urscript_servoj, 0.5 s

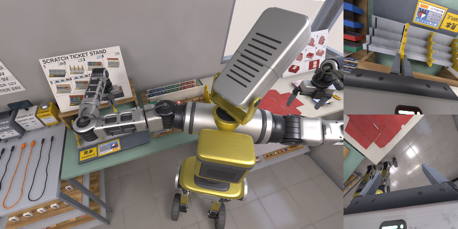R joints 25 104 -5 125 -67 100 -147, 286 -373 277, 0 0 -100, 0 -100 0, 110. L joints 92 116 -85 104 92 -99 19, 205 571 185, -3 -2 -100, -52 86 0, 6. Torso joints 455. Base. Camera -371 97 852, 64 16 -75, 20 -98 -3
servoj([0.4382, 1.8101, -0.0801, 2.1780, -1.1777, 1.7387, -2.5633]) # right
rq_move(0) # right
servoj([1.6088, 2.0303, -1.4756, 1.8228, 1.6038, -1.7362, 0.3369]) # left
rq_move(242) # left
set_torso([0.455])
set_base([0.000, 0.000, 0.0000])

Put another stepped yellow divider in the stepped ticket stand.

servoj([0.4394, 1.8102, -0.0814, 2.1780, -1.1778, 1.7386, -2.5636]) # right
servoj([1.6030, 2.0341, -1.4966, 1.8258, 1.6000, -1.7105, 0.3357]) # left
rq_move(255) # left
set_base([0.000, 0.000, 0.0003])
